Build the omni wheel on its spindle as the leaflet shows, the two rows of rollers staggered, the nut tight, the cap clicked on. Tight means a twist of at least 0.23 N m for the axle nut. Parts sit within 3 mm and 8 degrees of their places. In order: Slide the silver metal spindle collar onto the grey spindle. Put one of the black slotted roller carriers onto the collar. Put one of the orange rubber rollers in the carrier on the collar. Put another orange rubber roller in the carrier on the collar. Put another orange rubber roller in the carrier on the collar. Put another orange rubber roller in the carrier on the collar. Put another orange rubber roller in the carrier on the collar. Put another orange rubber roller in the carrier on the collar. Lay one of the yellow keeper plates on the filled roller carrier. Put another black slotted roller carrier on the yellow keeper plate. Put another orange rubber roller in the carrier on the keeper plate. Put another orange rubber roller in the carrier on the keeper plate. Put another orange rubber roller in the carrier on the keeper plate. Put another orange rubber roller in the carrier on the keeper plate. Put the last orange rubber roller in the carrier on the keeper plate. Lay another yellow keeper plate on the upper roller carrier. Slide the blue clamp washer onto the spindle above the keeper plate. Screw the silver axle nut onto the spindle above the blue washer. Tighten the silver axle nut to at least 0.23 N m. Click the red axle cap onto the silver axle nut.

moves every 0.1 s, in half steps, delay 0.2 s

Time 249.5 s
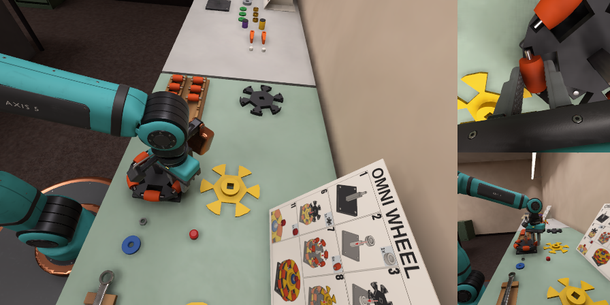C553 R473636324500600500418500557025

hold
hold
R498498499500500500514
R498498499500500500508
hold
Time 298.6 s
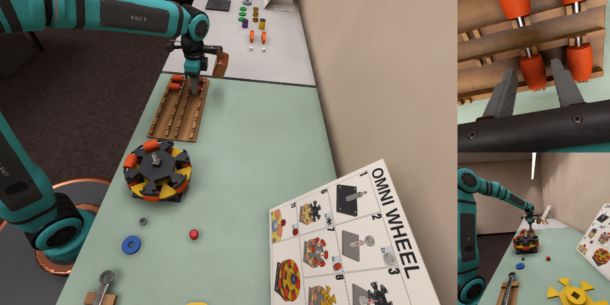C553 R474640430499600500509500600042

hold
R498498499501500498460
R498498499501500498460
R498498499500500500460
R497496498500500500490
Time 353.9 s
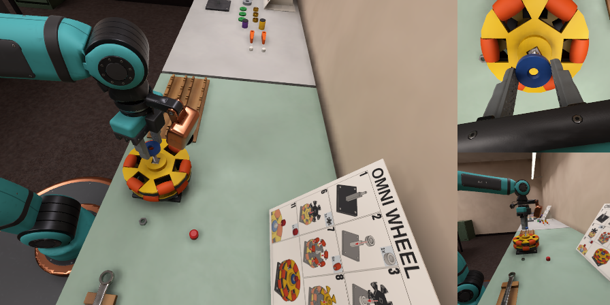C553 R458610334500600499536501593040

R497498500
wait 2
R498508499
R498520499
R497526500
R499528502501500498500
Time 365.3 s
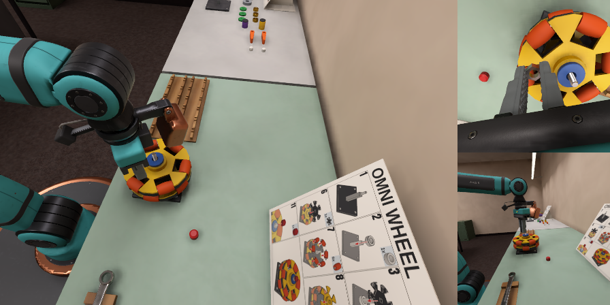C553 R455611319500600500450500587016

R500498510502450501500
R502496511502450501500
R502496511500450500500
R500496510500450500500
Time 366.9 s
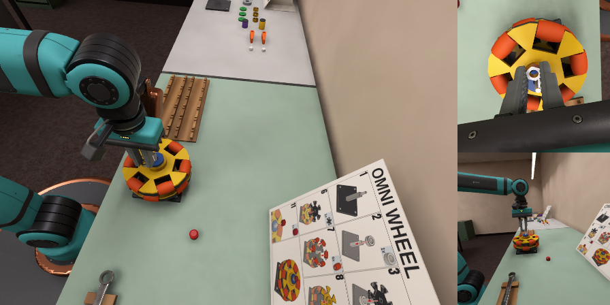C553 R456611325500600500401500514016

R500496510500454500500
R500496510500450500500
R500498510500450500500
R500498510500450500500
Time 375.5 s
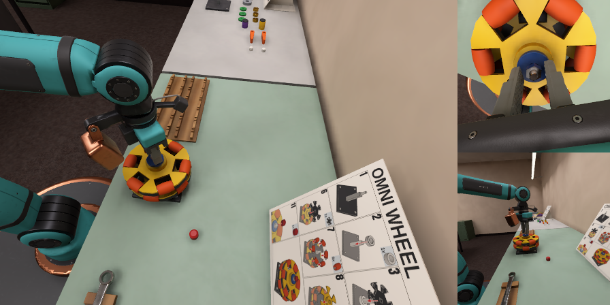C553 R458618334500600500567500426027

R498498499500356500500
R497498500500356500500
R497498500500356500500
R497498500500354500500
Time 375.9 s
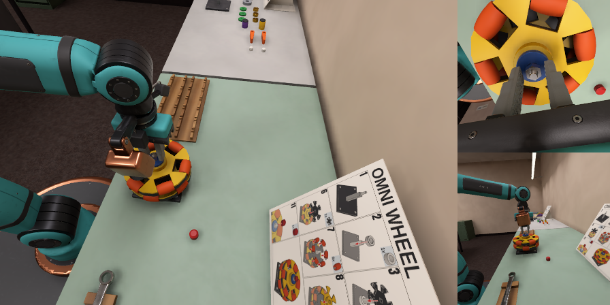C553 R458618334500600500600500496027

R497498500500354500500
R498498499501356498500
R498498499501356498500
R498498499501356498500
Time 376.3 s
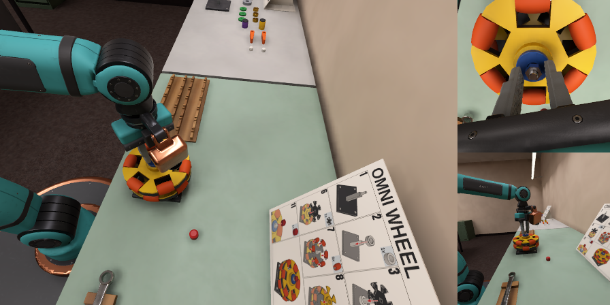C553 R458618335499600500572501570027

R497498500500356500500
R497498500500356500500
R497498500500356500500
R498498499500354500500
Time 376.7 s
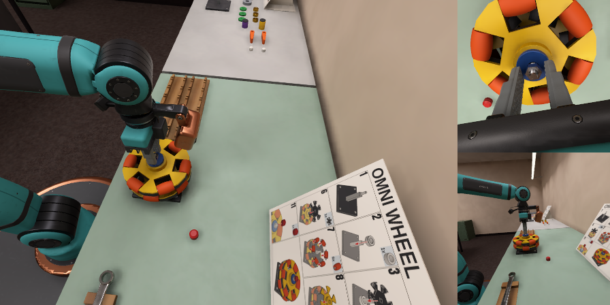C553 R458618334500600500500500600027

R498498499500354500500
R498498499500354500500
R497498500500356500500
R497498500500356500500
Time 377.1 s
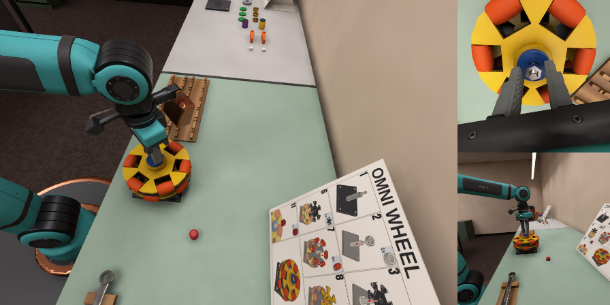C553 R458618334500600499428500569027

R497498500502356501500
R500498500502356501500
R498498499500356500500
R498498499500356500500
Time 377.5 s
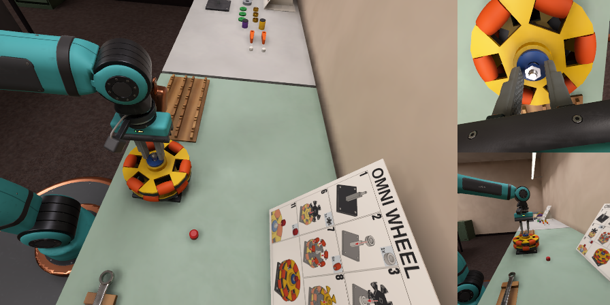C553 R458618335500600500400500496027

R497498500500380500500
R497498500500422500500
hold
hold
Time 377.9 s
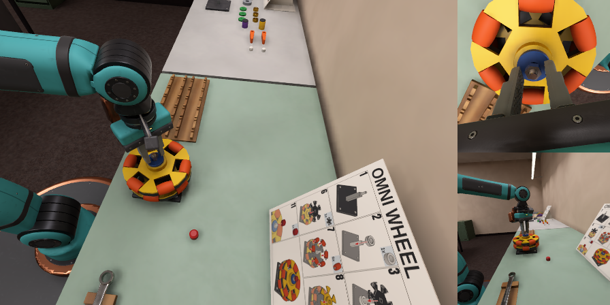C553 R458618334500600500429500429027

hold
hold
R500498500500500500473
hold
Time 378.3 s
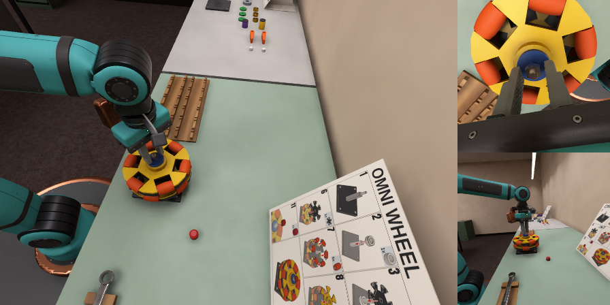C553 R458618334500600500437500423027

hold
hold
R498498499500524500500
R498498499500566500500
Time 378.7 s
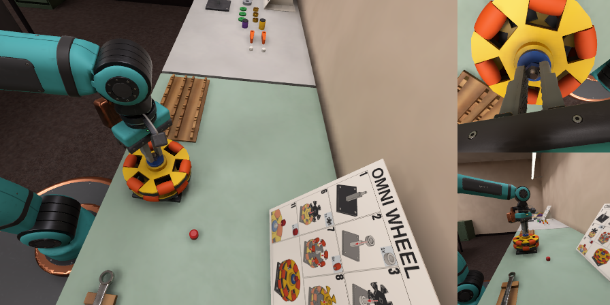C553 R458618335500600500437500423016

R498498499500606500500
R498498499500632500500
R498498499500642500500
R498498499500644500500
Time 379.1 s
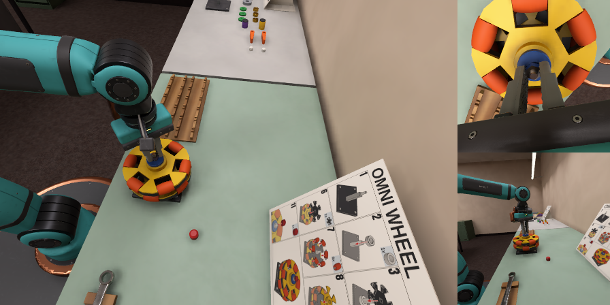C553 R458618335500600500413500450016

R498498499500644500500
R498498499500644500500
R498498499500644500500
R497498500500646500500
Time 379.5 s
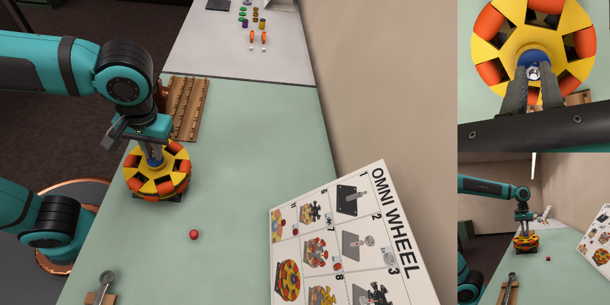C553 R458618335500600500404500528016

R497498500500646500500
R497498500498644499500
R497498500500644500500
R497498500500644500500
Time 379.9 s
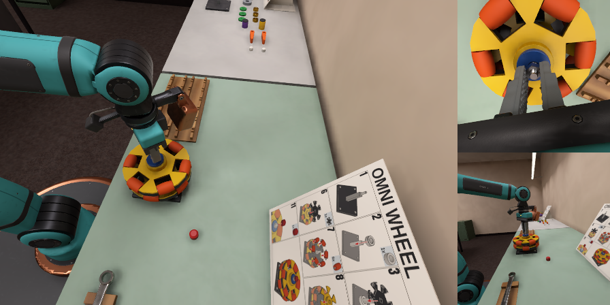C553 R458618334500600500454500589016

R497498500500646500500
R497498500500644500500
R497498500500644500500
R497498500500644500500
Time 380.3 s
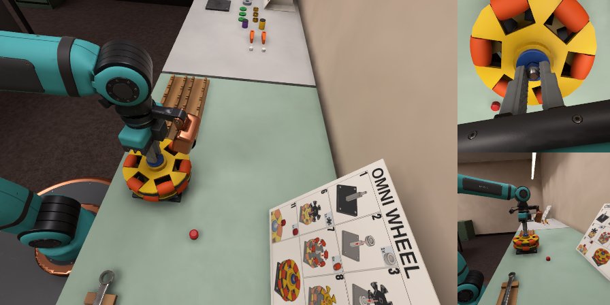C553 R458618334500600500532500595016

R497498500500646500500
R497498500500646500500
R497498500500644500500
R497498500502644501500
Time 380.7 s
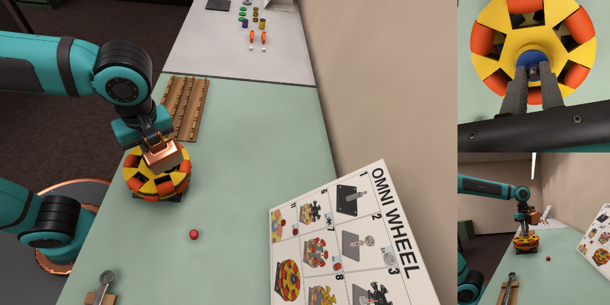C553 R458618334501600500590499543016

R497498500502644501500
R497498500502644501500
R497498500500644500500
R499498502500646500500
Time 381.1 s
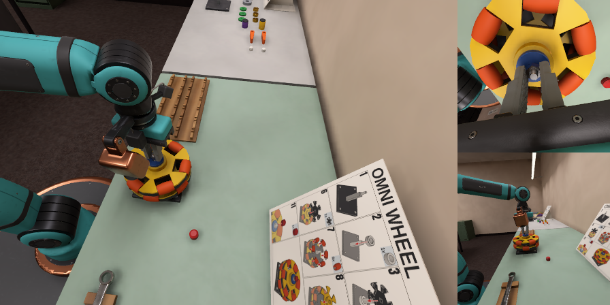C553 R458618334500600500594499465016

R499498502500622500500
R499498502500578500500
hold
hold
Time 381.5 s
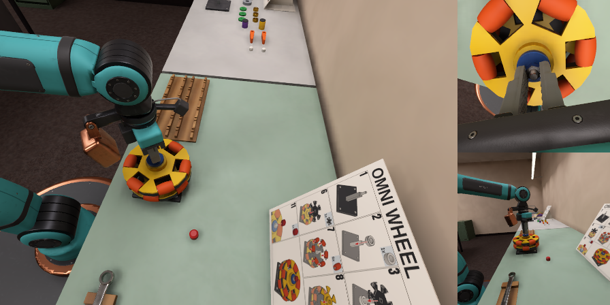C553 R458618334500600500545500410016

hold
hold
R499498502500500500515
R499498502500500500511
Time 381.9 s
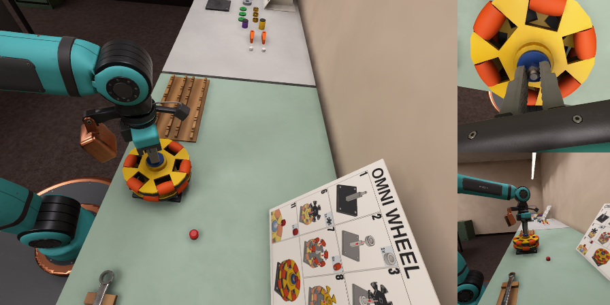C553 R458618334500600500535500407016

hold
hold
R497498498500492500500
R498498499500454500500
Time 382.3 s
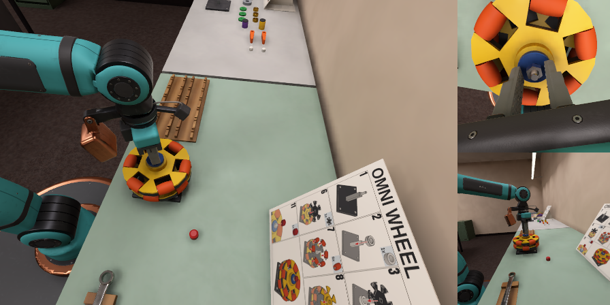C553 R458618335500600500535500406027

R498498499500412500500
R497498500500378500500
R497498500500362500500
R497498500500358500500
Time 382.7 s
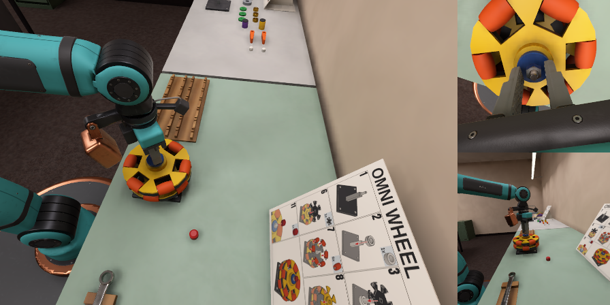C553 R458618334500600500560500420027

R497498500500356500500
R498498499500356500500
R498498499500356500500
R498498499500356500500
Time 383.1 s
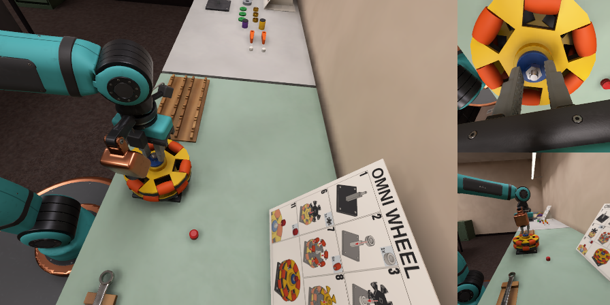C553 R458618335500600500599500486027

R497498500501354498500
R497498500501354498500
R497498500501354498500
R498498499500356500500
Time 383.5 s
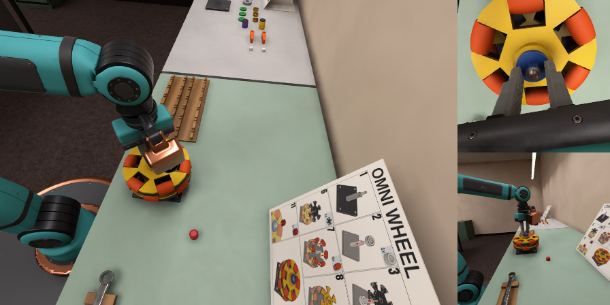C553 R458618334500600500579500562027

R498498499500356500500
R497498500500356500500
R497498500500356500500
R497498500500356500500
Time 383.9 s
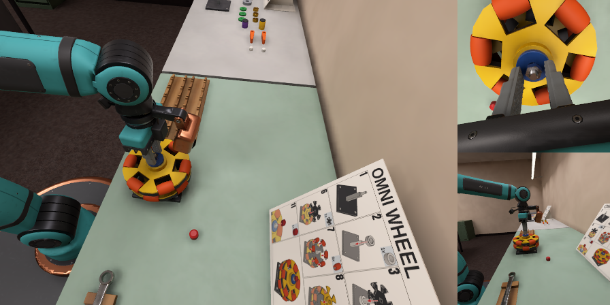C553 R458618334500600500510500600027

R498498499500356500500
R498498499500356500500
R498498499500354500500
R497498500500354500500
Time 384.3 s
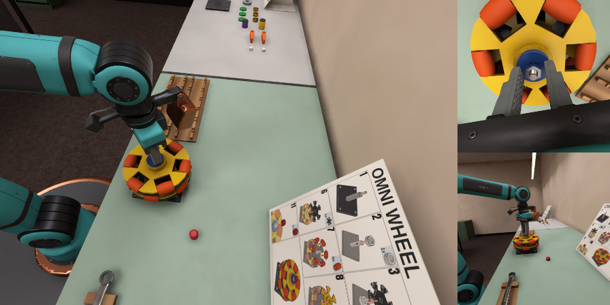C553 R458618334500600500435500576027

R498498499502354501500
R498498499502356501500
R498498499500356500500
R499498502500356500500
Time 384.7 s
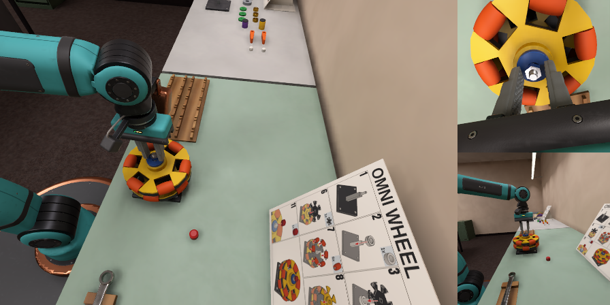C553 R458618334500600500400500506027

R497498500500362500500
R499498502500400500500
R497498500500444500500
hold
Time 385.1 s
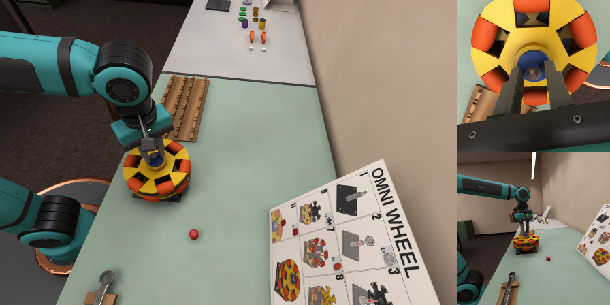C553 R458618334500600500425500434027

hold
R498498499
R498498499500500500473
hold
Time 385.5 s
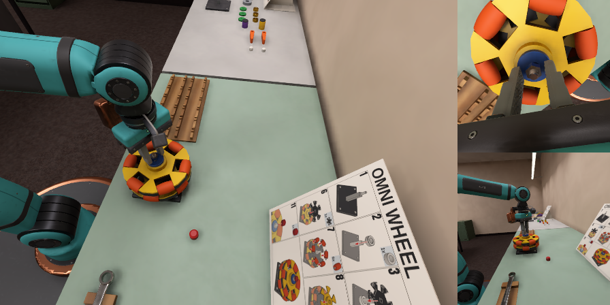C553 R458618335500600500437500423027

hold
hold
R497498500500508500500
R497498500500544500500
R497498500500588500500
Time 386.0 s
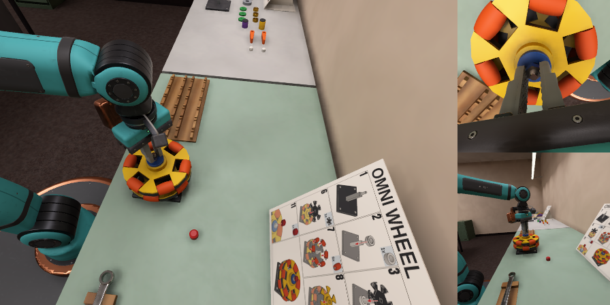C553 R458618334500600500437500423016

R497498500500622500500
R497498500500636500500
R497498500500642500500
R497498500500644500500
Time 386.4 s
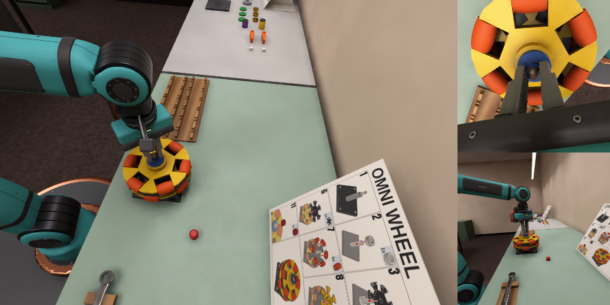C553 R458618334500600500413500451016

R497498500500644500500
R497498500500644500500
R497498500500644500500
R497498500500646500500
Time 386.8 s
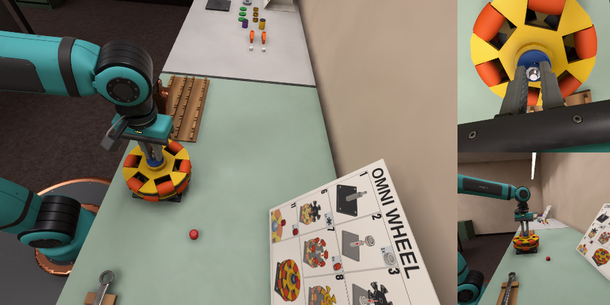C553 R458618334500600500404500528016

R497498500500646500500
R497498500500646500500
R497498500500644500500
R497498500500644500500
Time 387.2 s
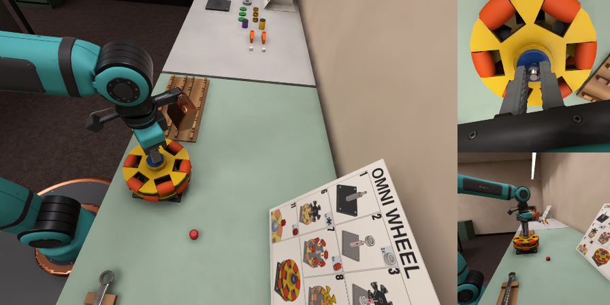C553 R458618334500600500454500589016

R497498500500644500500
R497498500500644500500
R497498500500644500500
R497498500500646500500
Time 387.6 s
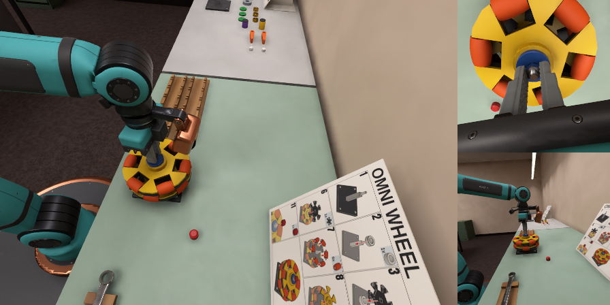C553 R458618334500600500531500595016

R497498500500646500500
R497498500500646500500
R497498500500644500500
R497498500500644500500
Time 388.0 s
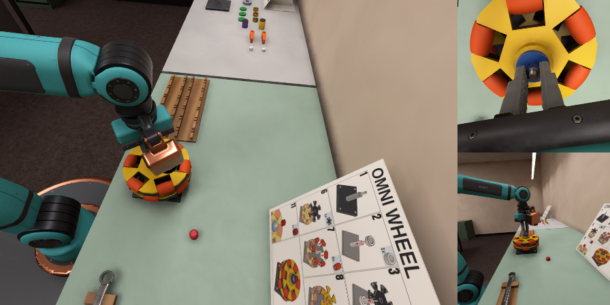C553 R458618334500600500590500543016

R497498500500644500500
R497498500500644500500
R497498500500644500500
R497498500500638500500
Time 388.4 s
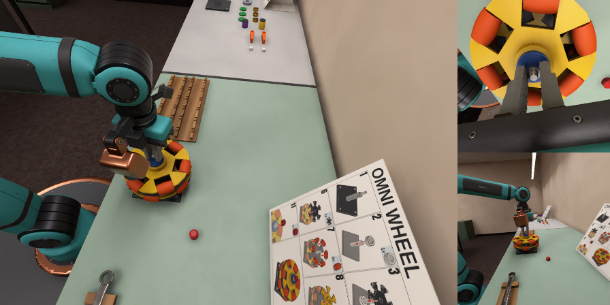C553 R458618334500600500594500465016

R497498500500600500500
R497498500500558500500
hold
hold
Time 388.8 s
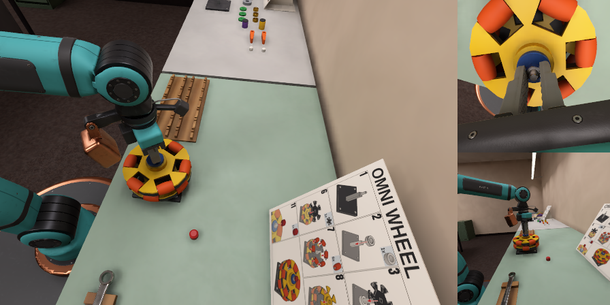C553 R458618334500600500545500411016

hold
hold
hold
R497498500500498500514
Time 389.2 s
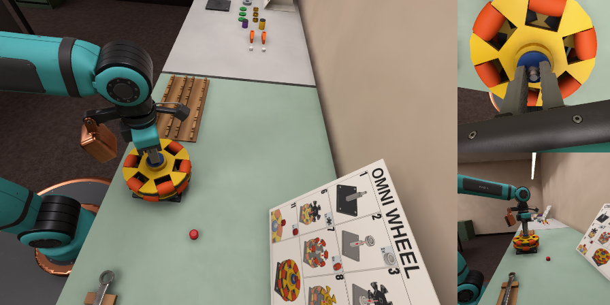C553 R458618334500600500535500406016

R497498500500498500511
hold
hold
R500498500500476500500
R500498500500434500500
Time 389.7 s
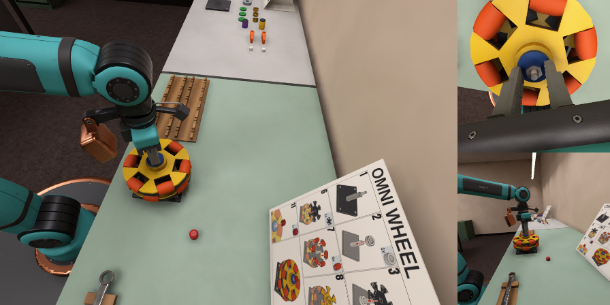C553 R458618334500600500535500406027

R498498499500392500500
R497498500500368500500
R497498500500358500500
R497498500500356500500
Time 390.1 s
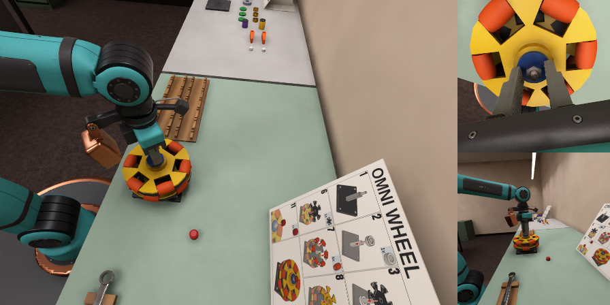C553 R458618334500600500560500420027

R498498499500356500500
R498498499500356500500
R497498500500356500500
R497498500500356500500
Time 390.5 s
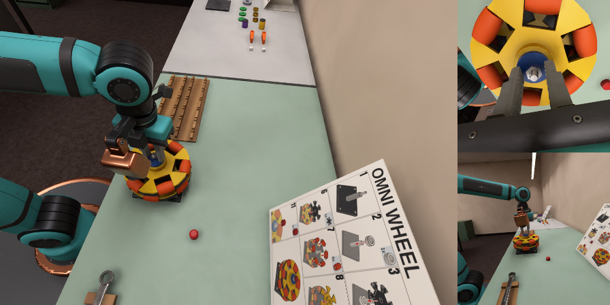C553 R458618334500600500599500486027

R497498500501356498500
R498498499501356498500
R498498499501354498500
R498498499500354500500
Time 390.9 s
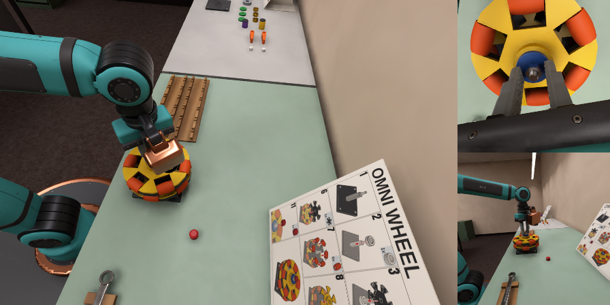C553 R458618335500600500579500562027

R497498500500356500500
R497498500500356500500
R497498500500356500500
R498498499500356500500
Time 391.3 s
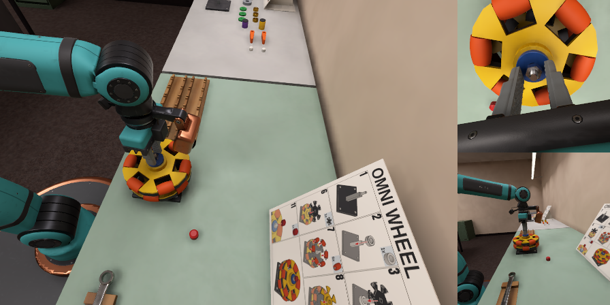C553 R458619334500600500510500600027

R498498499500356500500
R498498499500356500500
R497498500500354500500
R497498500502354501500
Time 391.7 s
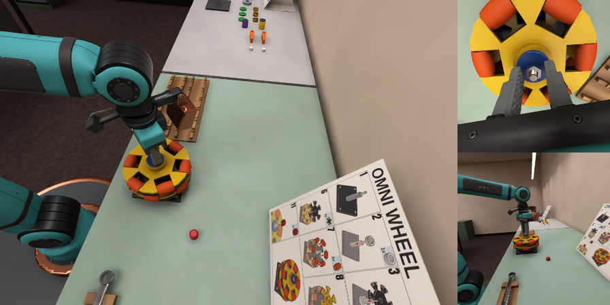C553 R458619334500600499435500576027

R500498500502354501500
R500498500500356500500
R498498499500356500500
R497498500500356500500
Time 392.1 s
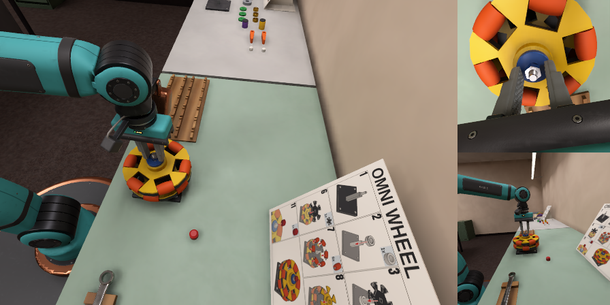C553 R458619334500600500400500506027

R497498500500380500500
R499498502500422500500
hold
hold
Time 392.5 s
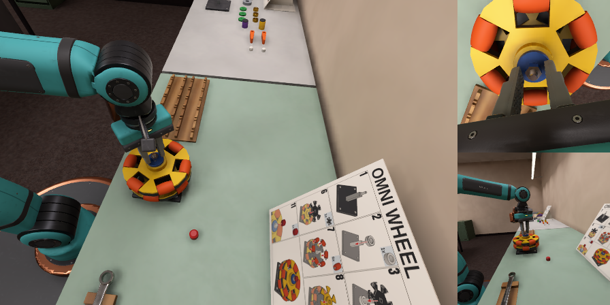C553 R458618334500600500425500434027

R498498499
hold
R498498499500500500473
hold
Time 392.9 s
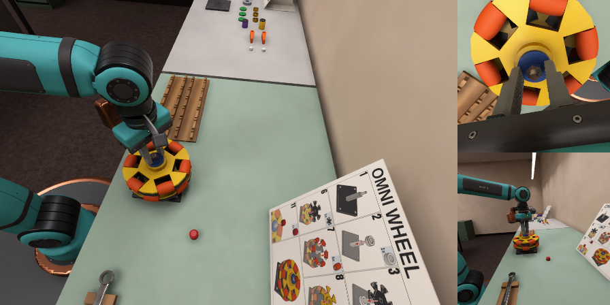C553 R458618335500600500437500422027

hold
R497498500
R497498500500524500500
R497498500500566500500
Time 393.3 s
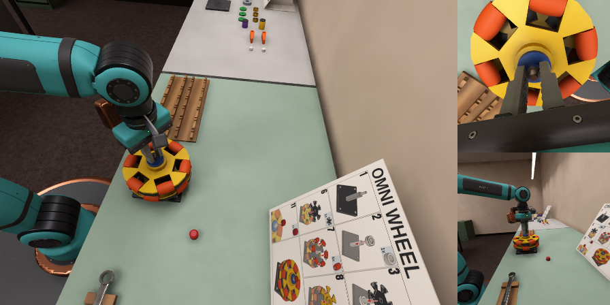C553 R458618334500600500437500422016

R497498500500608500500
R497498500500632500500
R497498500500640500500
R497498500500642500500
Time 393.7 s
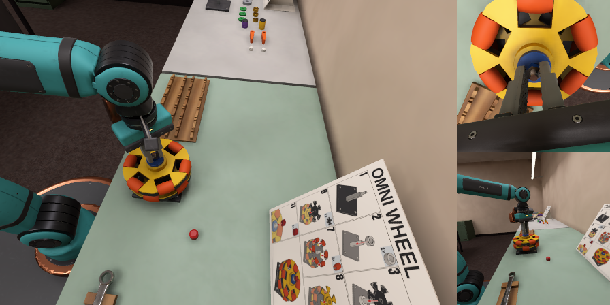C553 R458619334500600500418500443016

R497498500500644500500
R497498500500644500500
R497498500500646500500
R497498500500646500500
